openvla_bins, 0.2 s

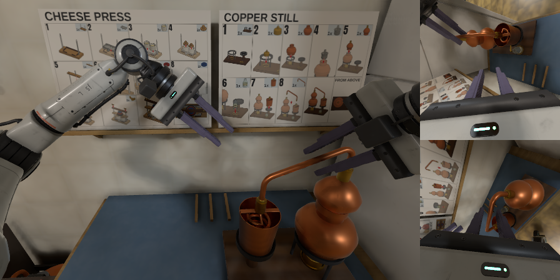R 219 40 386, -24 41 88, 32 89 -33, 36. L 31 -14 473, 73 60 32, -67 72 20, 35. Base. Head 37 26. Camera 1389, 0 -90 -44

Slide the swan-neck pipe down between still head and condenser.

129 125 120 128 128 128 72 128 128 128 128 128 128 70 128 128 128 128 128
